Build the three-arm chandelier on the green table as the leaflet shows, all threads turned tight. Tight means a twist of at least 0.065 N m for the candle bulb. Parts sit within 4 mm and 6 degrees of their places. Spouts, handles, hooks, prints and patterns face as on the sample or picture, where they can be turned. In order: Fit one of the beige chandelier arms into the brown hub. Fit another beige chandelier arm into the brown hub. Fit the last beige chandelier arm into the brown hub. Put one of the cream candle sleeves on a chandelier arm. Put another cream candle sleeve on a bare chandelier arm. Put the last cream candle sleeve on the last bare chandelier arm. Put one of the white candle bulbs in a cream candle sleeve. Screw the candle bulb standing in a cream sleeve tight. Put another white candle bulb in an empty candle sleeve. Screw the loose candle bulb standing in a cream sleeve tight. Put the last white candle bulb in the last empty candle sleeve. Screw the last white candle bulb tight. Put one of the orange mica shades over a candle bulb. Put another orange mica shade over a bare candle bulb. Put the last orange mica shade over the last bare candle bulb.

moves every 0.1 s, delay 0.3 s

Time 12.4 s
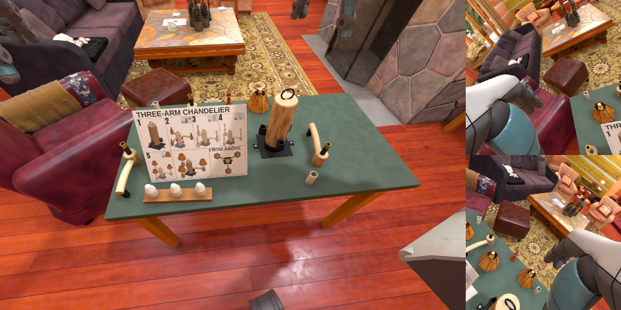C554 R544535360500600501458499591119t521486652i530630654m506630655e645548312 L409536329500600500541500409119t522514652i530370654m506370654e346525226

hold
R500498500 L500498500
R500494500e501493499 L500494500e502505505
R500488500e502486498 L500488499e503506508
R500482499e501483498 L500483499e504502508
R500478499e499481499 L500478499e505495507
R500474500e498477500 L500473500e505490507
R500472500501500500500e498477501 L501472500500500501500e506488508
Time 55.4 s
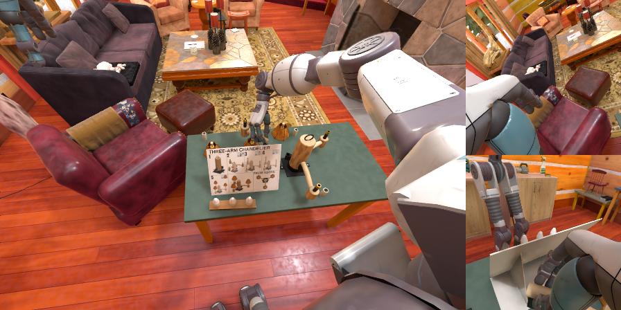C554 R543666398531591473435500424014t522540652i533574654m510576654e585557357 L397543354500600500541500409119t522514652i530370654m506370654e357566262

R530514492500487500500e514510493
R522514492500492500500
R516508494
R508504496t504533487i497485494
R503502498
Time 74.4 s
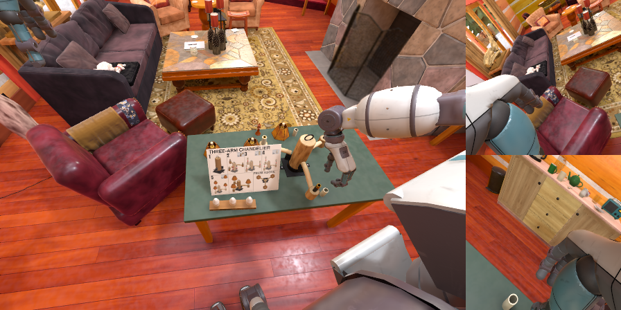C554 R606673344500600499523499403037t521529653i534587655m509587654e651547310 L397543354500600501541501409119t522514652i530370654m506370654e357566262

R503528498501514501500
R501522499501509501500
R500517499500506500500
R500510500
hold
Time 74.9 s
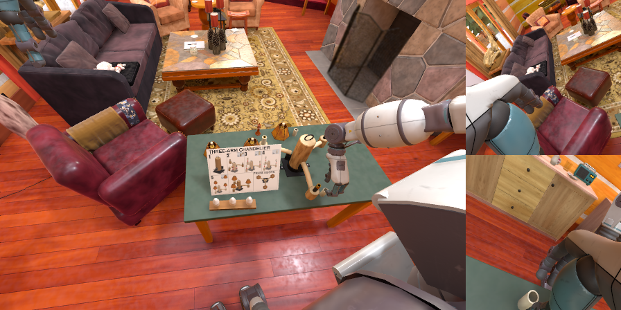C554 R609691343500600500493500400037t521529653i534587655m509587654e647552315 L397543354500600500541501409119t522514652i530370654m506370654e357566262

hold
hold
hold
hold
R500507500t500503500i500496500m500497500
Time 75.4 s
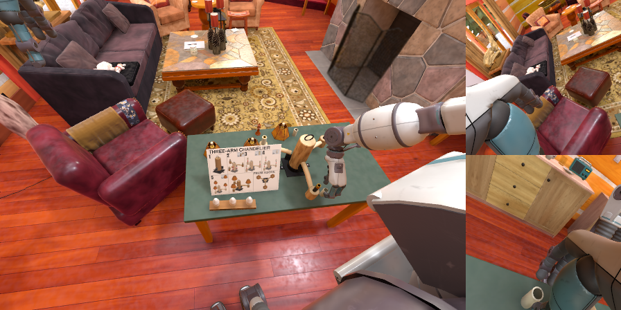C554 R609694343500600500490500400037t521529653i534587655m509587654e646553316 L397543354500600500541500409119t522514652i530370654m506370654e357566262

R500514500501500501500t500506500i500493500m500493500
R500517500t500509500i500490500m501491500
R500514499t500509500i500495500m501495500
R500508500t500502500i500495500m500495500
Rt500497500i500499500m499500500
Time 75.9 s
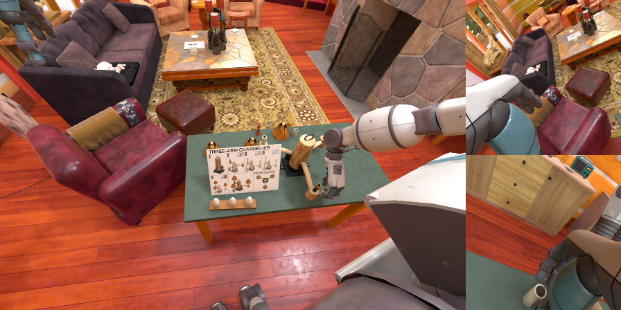C554 R609698343500600501490501400025t521535653i534580655m509580654e644555318 L397543354500600500541500409119t522514652i530370654m506370654e357566262

R500500499t501500499i500498499m500499499
Rt501505499i499497499m500498499
hold
Rt500504500
Ri500497499
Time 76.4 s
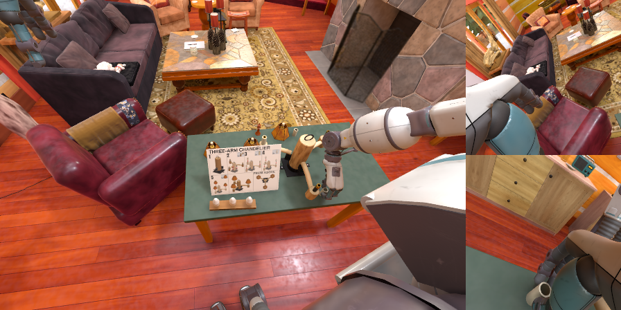C554 R609700343500600501490501400018t521538652i534576654m509577654e643556319 L397543354500600500541500409119t522514652i530370654m506370654e357566262

Rt501505499i500496499m500498500
Rt501506498m500498499
hold
R500499500t501506499i499495499m500497499
R500491500
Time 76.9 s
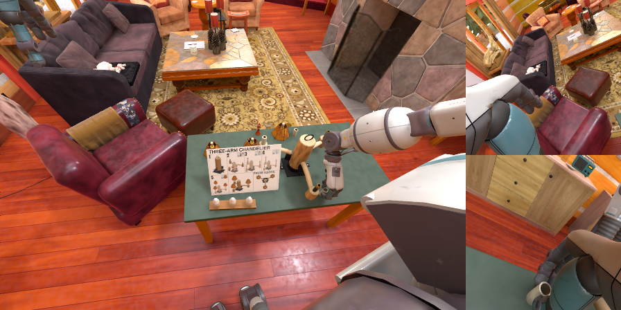C554 R609700343500600501490501400016t521539653i534575654m509576654e643556319 L397543354500600500541500409119t522514652i530370654m506370654e357566262

R500480500
R499468500
R498459500
R496452499t501508498
R494448497501500500500t501509498i499495499m500497499
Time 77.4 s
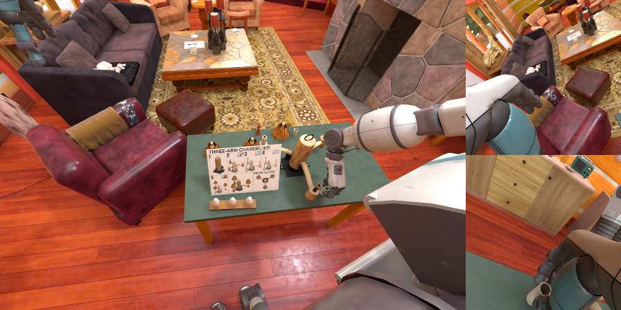C554 R609695343499600501490501400016t521539653i534574655m509575654e645554316 L397543354500600500541500409119t522514652i530370654m506370654e357566262

R490447496t501510497i499494498m500496499
R485448494t502510497
R478452492500500500500t502511497i499493498m499495498
R472457491
R468471489500500500500
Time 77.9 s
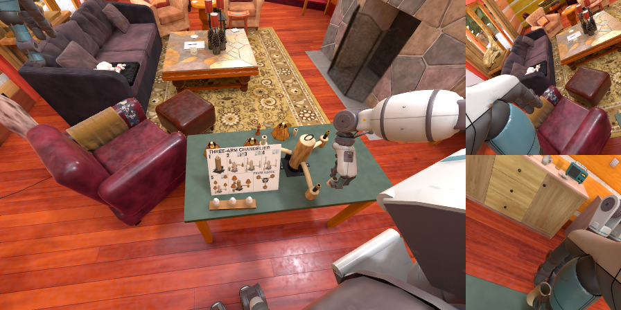C554 R605668342499600503490503400015t521539653i534574655m509575654e656545302 L397543354500600500541500409119t522514652i530370654m506370654e357566262

R468487489
R477503492
R488511496
R496510499t501509498i499494498m500496499
Rt501507498i499495498m500497499
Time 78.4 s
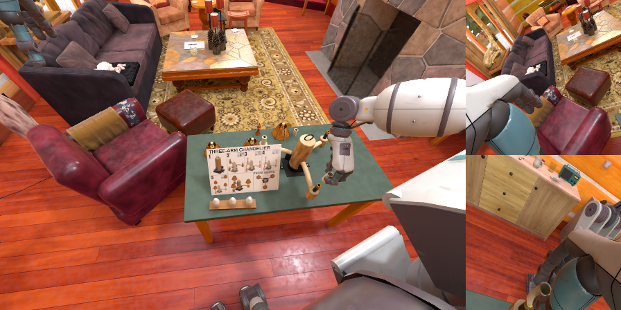C554 R591653336500600504491504401014t521539653i534574655m509575654e659543297 L397543354500600500541500409119t522514652i530370654m506370654e357566262

hold
R500500499
Ri499495499
hold
R500503500
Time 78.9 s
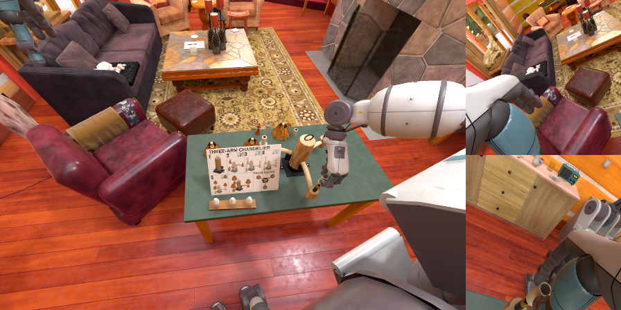C554 R589656335499600503490503401015t521539653i534574654m509574654e657543300 L397543354500600500541501409119t522514652i530370654m506370654e357566262

R501509500499500501500
R501513500
R500513500
R500511499
R500509500
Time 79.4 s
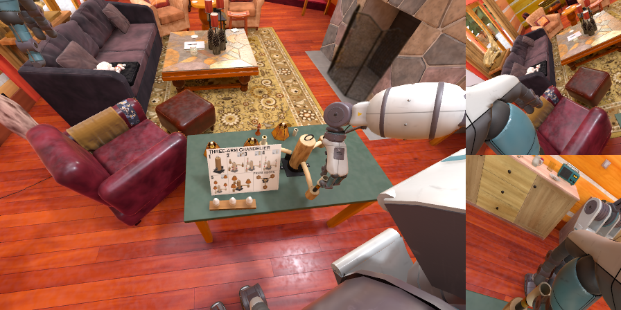C554 R589659335498600502490502400015t521539653i534574655m509574654e656544301 L397543354500600500541500409119t522514652i530370654m506370654e357566262

R500506500
hold
hold
hold
hold
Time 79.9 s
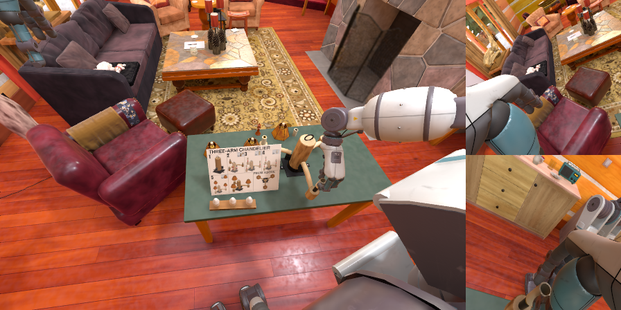C554 R589663335499600502490502400015t521539653i534574655m509574654e655545303 L397543354500600500541500409119t522514652i530370654m506370654e357566262

hold
hold
R500499500
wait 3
R499508500
R499516500
R500520500
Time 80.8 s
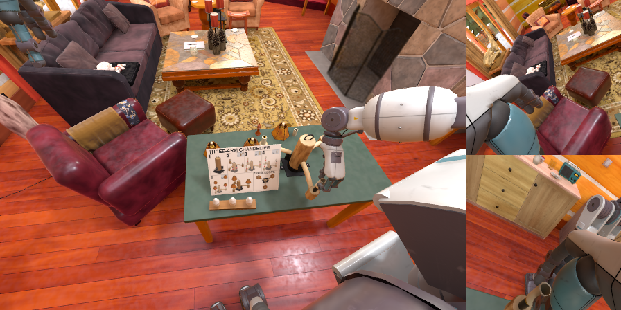C554 R589663335499600502490502400015t521539653i534574655m509574654e655545303 L397543354500600500541500409119t522514652i530370654m506370654e357566262

R500519501t502506499i499496499m500498499
R500518501t501502500i500499500m500499500
R500516500t500499500i500501500m500501500
R500509500500500500500
Rt500499500i500501500m500501500
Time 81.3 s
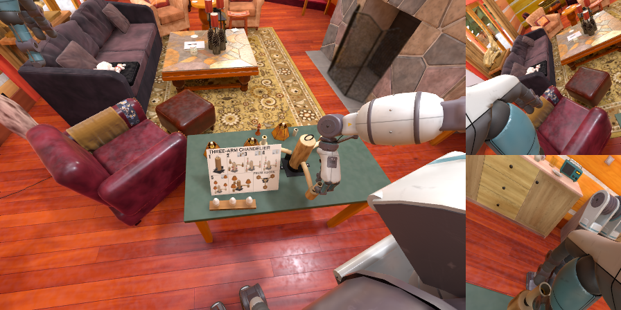C554 R589672335499600502491502400016t521538653i534574655m509575654e652548308 L397543354500600500541500409119t522514652i530370654m506370654e357566262

Ri500501500m500502500
R500501499t500497500i500503500m500503500
Rt500493500i500508500m500507500
Rt500492500i500509500m500508500
Rt500496500
hold
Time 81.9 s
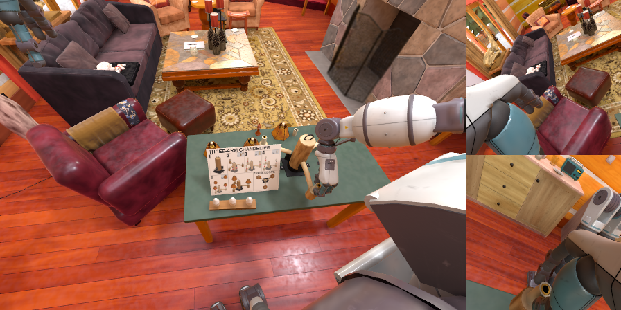C554 R589675335499600502491502400022t521535653i534577655m509578654e651549309 L397543354500600500541500409119t522514652i530370654m506370654e357566262

R500494500t500501500
R501485500
R504476503500496500500t501500500i500501499m500501500
R508470508500488500500t500499500
R516470517500479500500i500501500
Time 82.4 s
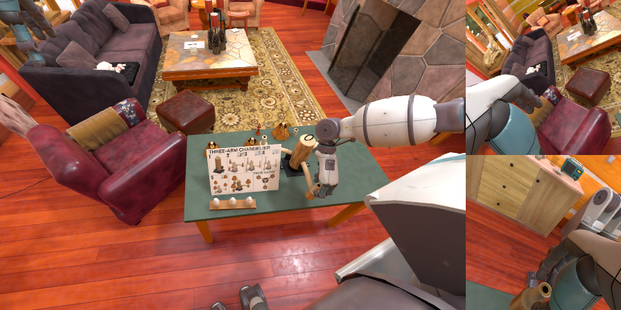C554 R589674335499600502491502400035t521530653i534585655m509585654e652548308 L397543354500600500541500409119t522514652i530370654m506370654e357566262

R525476528499471499500
R532482536499467499500
R533487540500466499500
R533491542500466499500e495497509
R530493544500465498500
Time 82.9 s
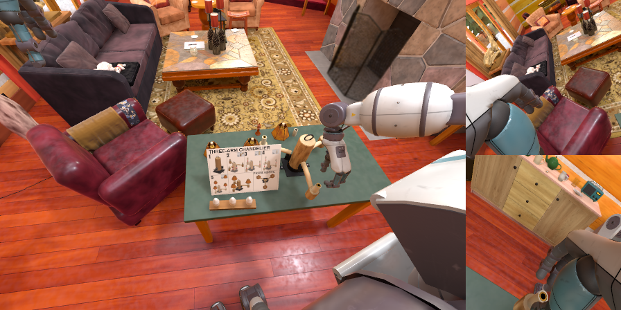C554 R598659344497600501525502403036t521529653i534587655m509586654e654545306 L397543354500600500541501409119t522514652i530370654m506370654e357566262

R529494549501463498500
R525497549501464498500
R520500550501466499500
R514502552501466499500
R508504553502465499500
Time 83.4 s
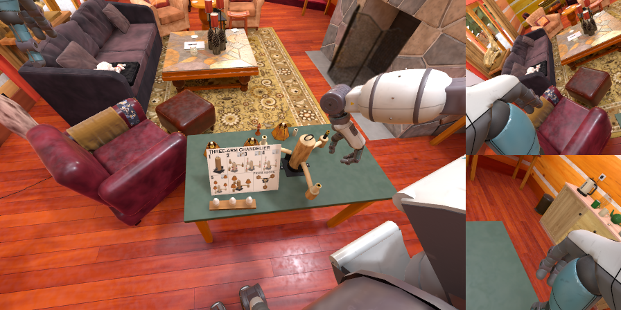C554 R614655367497600499578502437036t521529653i534587655m509586654e651545310 L397543354500600500541501409119t522514652i530370654m506370654e357566262

R502506553502465499500
R496509553502465499500e489501515
R490511552502465500500e488501516
R485513550502465500500
R481515548502465500500
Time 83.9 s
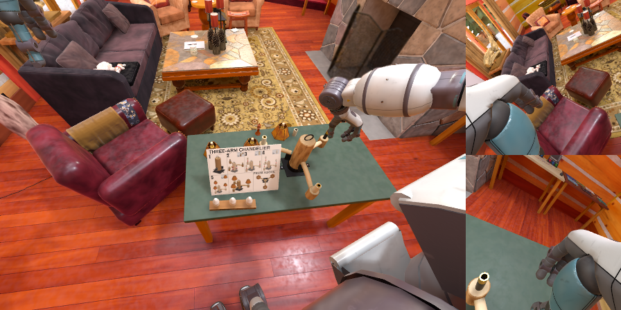C554 R618657395498600498600502495036t521529653i534587655m509586654e646546317 L397543354500600500541501409119t522514652i530370654m506370654e357566262

R477518546502465500500
R475521544502465500500
R474524541502465501500
R473527538502465501500e481508518
R475532534502466501500
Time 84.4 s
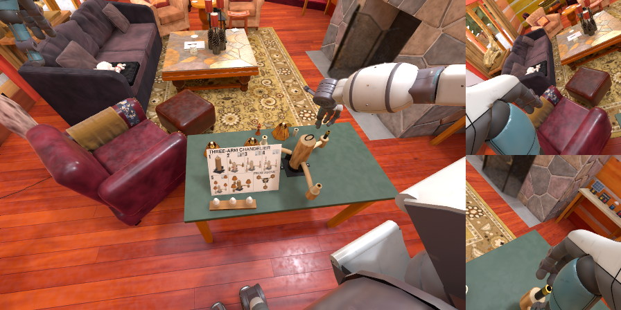C554 R609664420500600498583501556036t521529653i534586655m509586654e638549325 L397543354500600500541501409119t522514652i530370654m506370654e357566262

R477536530502466501500
R482539521502469501500
R488535514502474501500
R494529507502481501500
R497524502501488501500
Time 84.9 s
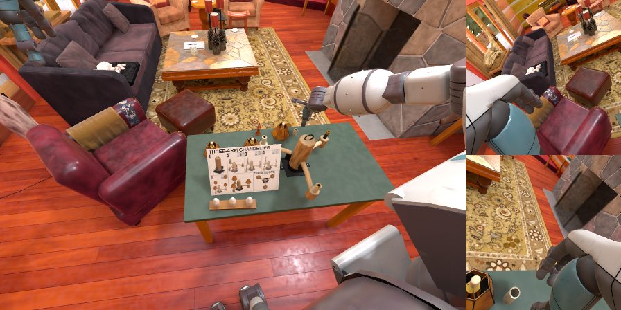C554 R597681439500600499534501594036t521529653i534586655m509586654e627556335 L397543354500600500541500409119t522514652i530370654m506370654e357566262

R499516500501493501500
R500507500
hold
hold
hold
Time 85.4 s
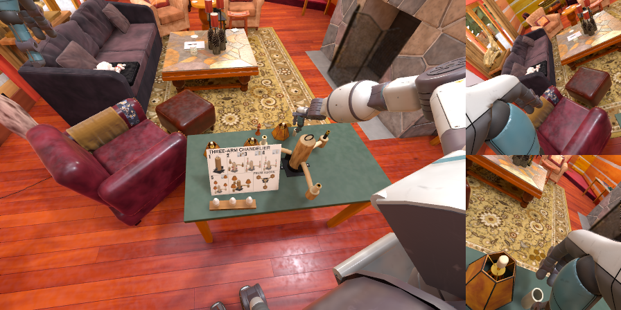C554 R594693441499600500509500600036t521529653i534586655m509586654e622561337 L397543354500600500541501409119t522514652i530370654m506370654e357566262

hold
hold
R500501501
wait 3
R500508500t500503500i500496500m500497500
R501515500t500507500i500492500m500494500
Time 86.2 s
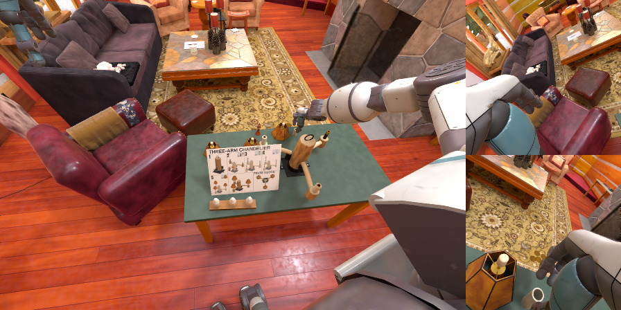C554 R594693442499600500509500600036t521529653i534586655m509586654e622561338 L397543354500600500541500409119t522514652i530370654m506370654e357566262

R500518499t500510500m500491500
R500514500t500504500i500494500m500496500
R501509500t500503500i500495500m500496500
Rt500503500m500497500
Rt500501500i499499500m500501500
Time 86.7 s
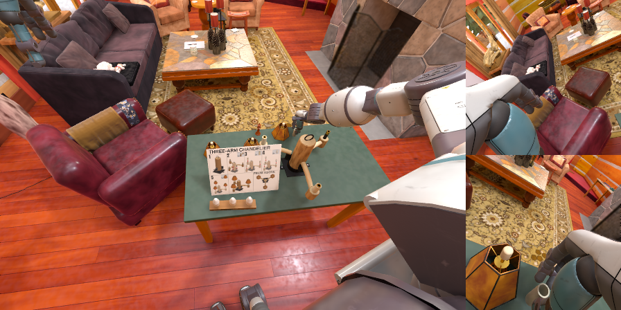C554 R594699442499600500509500600021t521537653i534579655m509579654e620565338 L397543354500600500541500409119t522514652i530370654m506370654e357566262

Rt500502499i499498499m500500499
Rt501505498i499496498m500499499
Rt501504499i500497499
Ri500497499
Rt501505499i499496499m500498500
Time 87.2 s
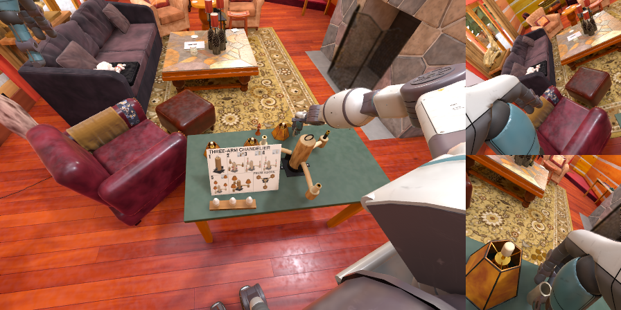C554 R594700442499600500509500600017t521538653i534576654m509577654e619566339 L397543354500600500541500409119t522514652i530370654m506370654e357566262

Rt501506499
Rt501507498m500497499
R500499500i500495499
R500492500500501499500e502492501
R501484499500504500500
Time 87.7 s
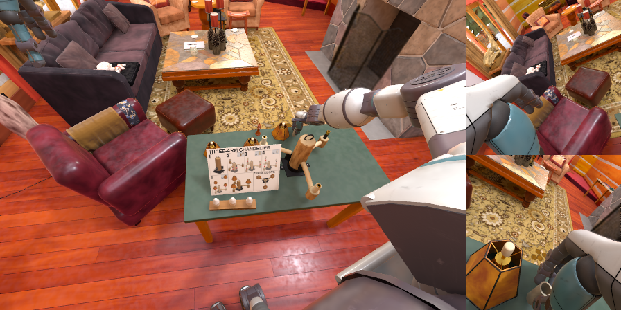C554 R594700442499600500509500600016t521539653i533575654m509576654e619566339 L397543354500600500541500409119t522514652i530370654m506370654e357566262

R505474495500510500500t500507498m500497499
R512469489499516500500t501508498
R516462485499520500500t501509498i499495498m500496499
R520460481499523500500t501510498
R522459478499525500500i498494499
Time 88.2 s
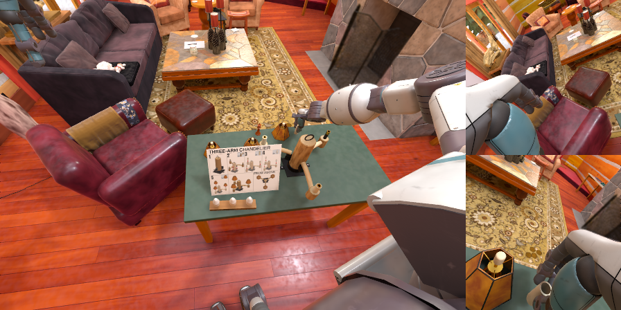C554 R596692440499600501519500598015t521539652i534575655m509576654e623562337 L397543354500600500541500409119t522514652i530370654m506370654e357566262

R524460477498525500500
R525461476498525500500i499494498m500495498e521482481
R525462476499525500500e519483481
R526464475499525500500
R526467475498524500500
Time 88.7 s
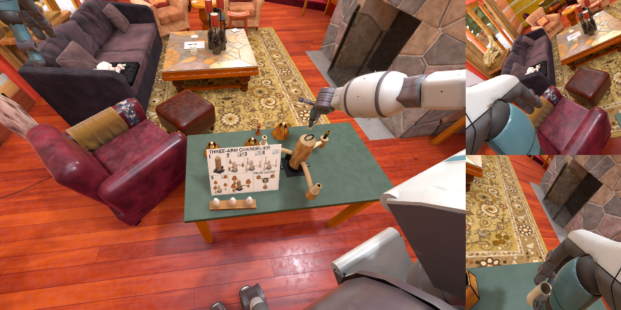C554 R608669428498600500563501578015t521540653i534575655m509576654e639550324 L397543354500600500541500409119t522514652i530370654m506370654e357566262

R524475477498520500500
R520483481498517500500
R514497488498512500500
R507507494499506500500
R502508498499503500500t502508498i499496499m499496498
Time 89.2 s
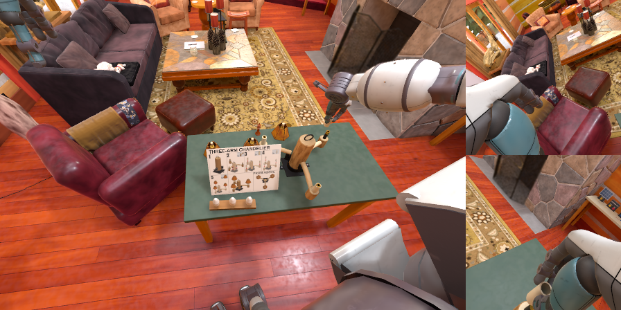C554 R621654416497600500588503547015t521540653i534574654m509575654e648545315 L397543354500600500541500409119t522514652i530370654m506370654e357566262

R501503500t502506498m499497498
R500500500m500497499
hold
Ri499496499
hold
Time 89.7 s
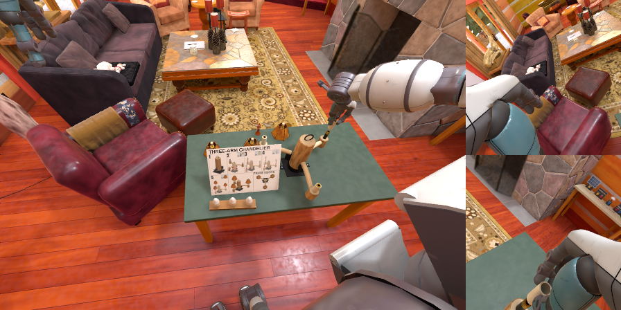C554 R623656414497600499591503541015t522539653i534575655m509575653e647545315 L397543354500600500541500409119t522514652i530370654m506370654e357566262

R500503500
R499509499502500499500
R499513499
R499513499
R500511500501500500500
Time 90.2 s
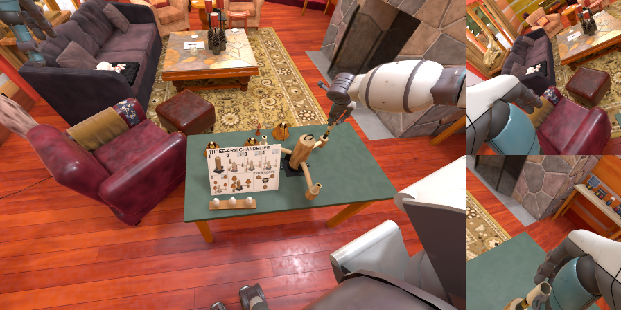C554 R623658414498600500591502542015t522539653i534575655m509575654e647546315 L397543354500600500541500409119t522514652i530370654m506370654e357566262

R500509500
R500506500
hold
hold
hold
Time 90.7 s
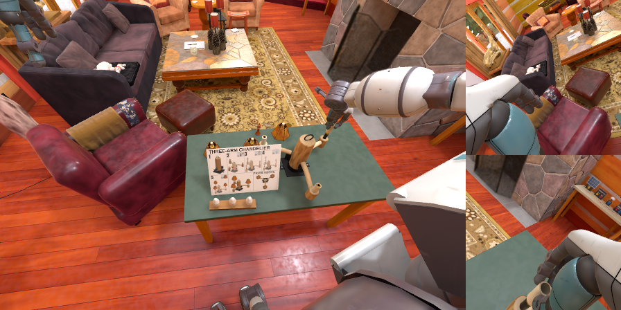C554 R623663414498600501591501541015t522539653i534575655m509575654e646547317 L397543354500600500541500409119t522514652i530370654m506370654e357566262

R499507499
R499515499
R500520500
R499519500t500505499i499497499m500498499
R499518499t500502500i500499500m500499500
R500515500t500499500i500501500m500501500e493502508
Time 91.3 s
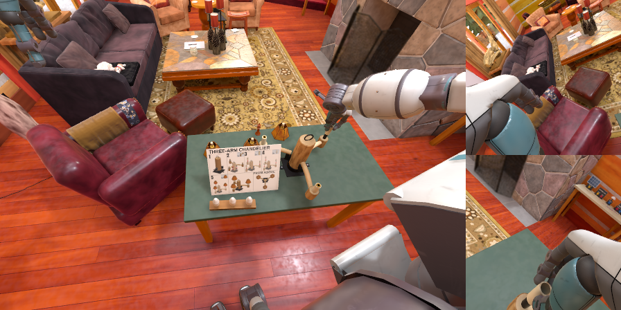C554 R622667413498600501591501542015t522539653i534575655m509575654e645548318 L397543354500600500541501409119t522514652i530370654m506370654e357566262

R500509500
Rt500499500i500501500m500501500
R500501499i500501500m500501500
Rt500497500i500503500m500503500
Rt500493500i500510500m500509500
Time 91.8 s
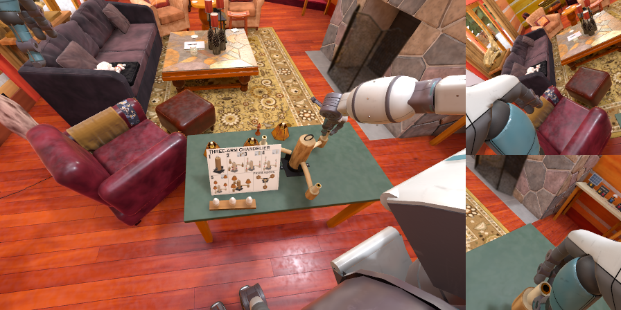C554 R622675414498600501591501541018t522538653i534576655m509576654e641550322 L397543354500600500541501409119t522514652i530370654m506370654e357566262

Ri499510499m500509500
Ri500506500m500505501
R500498500i500501500
R500490500
R500480498t500498500i500501500m500502500
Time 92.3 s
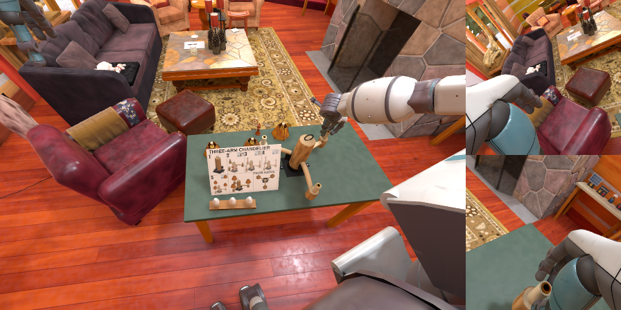C554 R622675413498600501591501541034t521531653i534586654m509585654e641550322 L397544354500600500541500409119t522514652i530370654m506370654e357566262

R498471490500503500500t500496501i500504500m500504500
R495467479500506499500
R490471465500508499500i500502500
R486479455499510500500t500499500
R483486450499510500500
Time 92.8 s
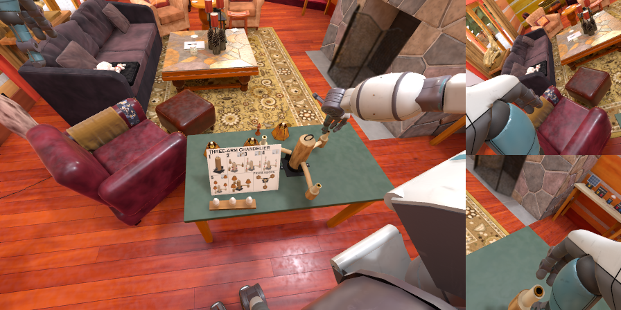C554 R622666410498600502592501539040t521528653i534589655m509588655e647547316 L397544354500600500541500409119t522514652i530370654m506370654e357566262

R481490450499510500500
R479494450499511500500
R476495450499511500500
R473497451499510500500
R471498453498510500500
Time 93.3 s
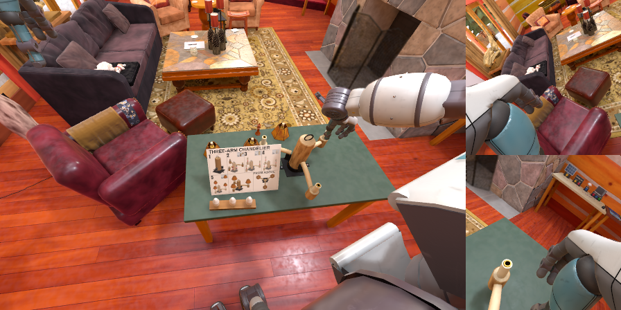C554 R613656386499600502598500522043t521526654i534590655m509589655e654545306 L397544354500600500541500409119t522514652i530370654m506370654e357566262

R467499455498511500500
R464501457499511500500
R461503460499511500500e486504522
R458504462498510500500
R454505467498510501500
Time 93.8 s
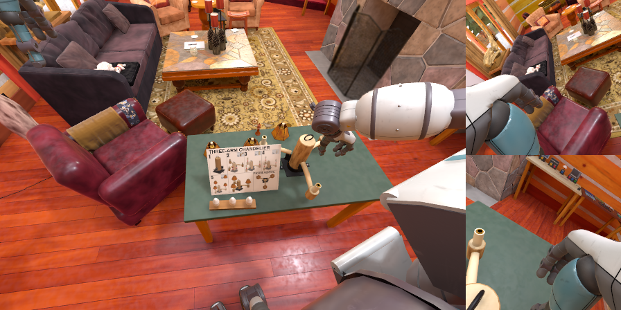C554 R600654363499600502600501505043t521526654i534590655m509589655e654545306 L397543354500600500541500409119t522514652i530370654m506370654e357566262

R452507469498511501500
R450508473499511500500
R448509477499510500500e460515541
R447512480499510501500e456515540
R446513484499511501500
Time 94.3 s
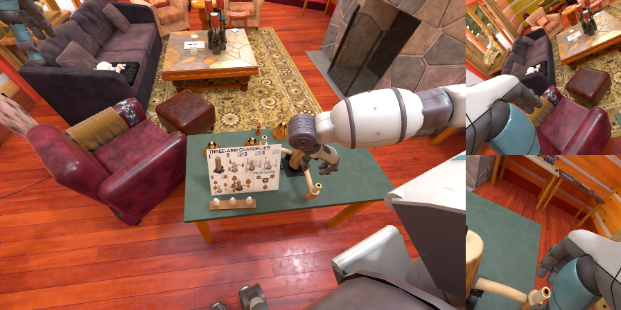C554 R575656342500600502599501483043t521526654i534590655m509589655e640551324 L397543354500600500541500409119t522514652i530370654m506370654e357566262

R446514486498511501500
R446516488498510500500
R446519491499510500500
R447523493500511501500e451523522
R451527494500511501500e455523517
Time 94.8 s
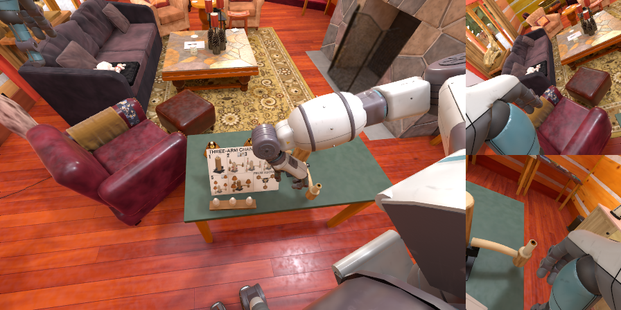C554 R548662333500600501594500465043t521526654i534590655m509589655e615561342 L397543354500600500541500409119t522514652i530370654m506370654e357566262

R457530496499510501500e459524511
R468533497499508501500e469524506
R479531499500507501500e479520501
R490527498500505501500e489516499
R496519500500503502500e495509498
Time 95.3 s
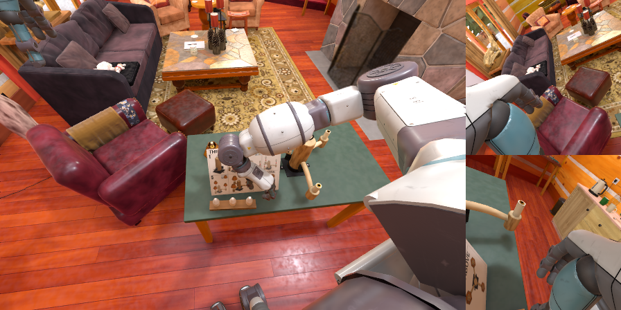C554 R523676331501600501585499448043t521526654i534590655m509589655e592574351 L397543354500600500541500409119t522514652i530370654m506370654e357566262

R500512499500501501500
hold
hold
hold
R500508500
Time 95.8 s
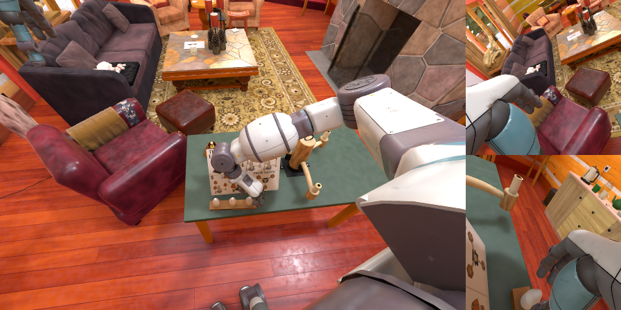C554 R518686330500600501582500442043t521526654i534590655m509589655e588579350 L397543354500600500541501409119t522514652i530370654m506370654e357566262

R500515500t500503500i500498500m500498500
R500520499t500507500i500495500m500494500
R500519500i500492500m500491500
R500517500t500506500i500495500m500494500
R500513500t500505500i500495500m500495500
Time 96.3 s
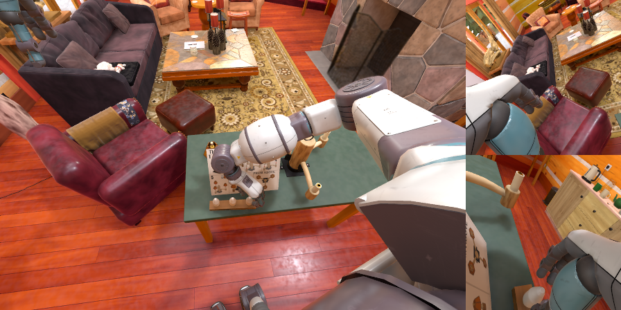C554 R518690330500600501582500442040t521528654i534588655m509588655e586582350 L397543354500600500541500409119t522514652i530370654m506370654e357566262

R500507499t500501500i500499500m500499500
R500502500t500504499i499497500m500497499
Rt501508498i499496499m500495498
Rt501511497i499494499m499494498
hold
